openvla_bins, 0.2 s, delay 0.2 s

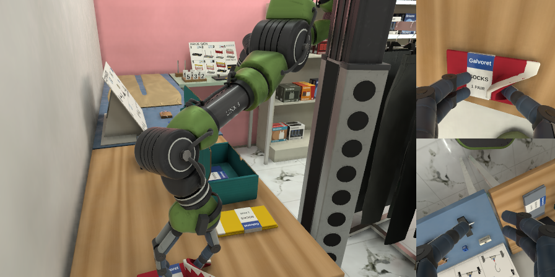R 95 -166 1220, -35 93 13, 3 15 -99, 44, tips 0 -31 146, 12 30 147, -12 30 147. L -47 233 525, -23 93 30, 92 9 39, 40, tips 0 29 146, 12 -28 147, -12 -28 147. Base. Camera 464, 0 -92 -39

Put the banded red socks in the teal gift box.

128 128 128 128 128 128 89 128 128 128 128 128 128 128 128 128 128 128 128 128 128 128 81 128 128 128 128 128 128 128 128 128 128 128 128
